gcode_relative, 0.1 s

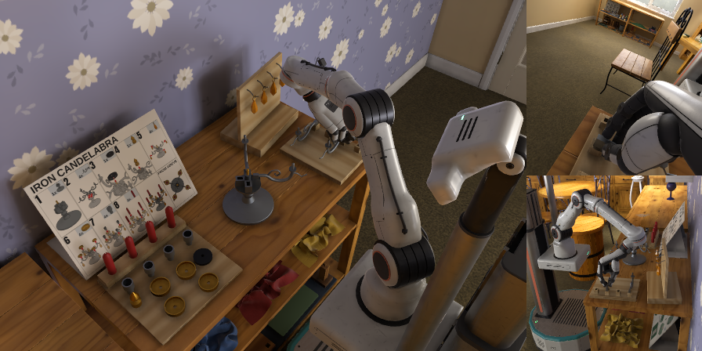R 486 -398 72, -3 -28 -96, -100 -3 4, 4, tips 21 54 176, 33 79 177, 9 79 178, -14 58 82, -30 58 74. Base. Camera -103 727 1154, 44 -53 -72, -76 -65 1

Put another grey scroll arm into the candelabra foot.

G91 G1 X-0.5 Y0.9 Z11.2 A0.0 B0.0 C0.0 S0.0
M100 (ring) -0.2 1.3 -0.7
